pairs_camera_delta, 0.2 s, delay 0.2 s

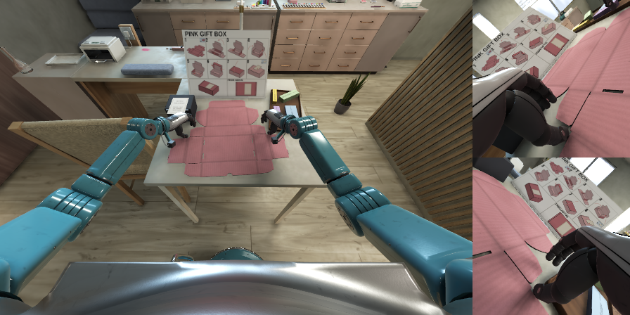R 140 -141 720, -13 25 96, -36 -92 19, 45, tips 15 18 124, 21 78 125, 4 78 125. L -211 -123 709, 16 28 95, -44 88 -19, 44, tips 14 -18 124, 21 -77 125, 4 -78 126. Base. Head 0 56. Camera 1322, 0 -56 -83

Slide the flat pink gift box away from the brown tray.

R: position x=+1 y=+49 z=-29 rotation rx=-2.4 ry=-6.8 rz=-11.9 grip=+5 thumb thumb_x=+1 thumb_y=-5 thumb_z=+1 index index_x=+0 index_y=+0 index_z=+0 middle middle_x=+0 middle_y=+0 middle_z=+0 | L: position x=+10 y=+35 z=-20 rotation rx=-1.2 ry=+4.6 rz=+8.0 grip=+5 thumb thumb_x=+1 thumb_y=+4 thumb_z=+1 index index_x=+0 index_y=-1 index_z=+0 middle middle_x=+0 middle_y=+0 middle_z=+0 | base forward=+0 left=+0 turn_left=+0.0 | head pan=-0.1 tilt=+0.0
